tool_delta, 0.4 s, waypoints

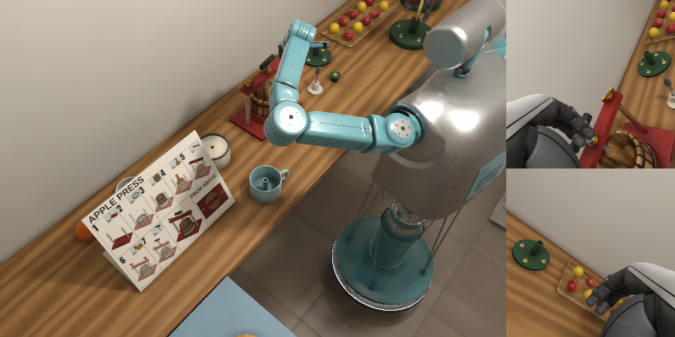R 597 907 1402, 0 100 0, -58 0 81, 70, tips 15 4 124, 21 89 125, 4 89 125. L 105 892 1084, 0 100 0, 28 0 -96, 70, tips 15 -4 124, 21 -89 125, 4 -89 125. Base. Camera 1221, -1 80 60, 100 2 0

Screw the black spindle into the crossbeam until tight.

done
